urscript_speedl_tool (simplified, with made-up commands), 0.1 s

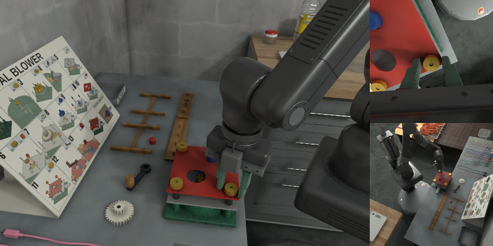R 108 413 393, 0 100 0, 87 0 -49, 35. Base. Camera 514, 2 55 83, 100 -3 0

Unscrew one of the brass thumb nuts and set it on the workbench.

speedl(in_tool([-0.001, -0.006, -0.005, -0.01, 0.01, -0.05]), a=5)
rq_move(255)
set_base([0.000, 0.000, 0.00])
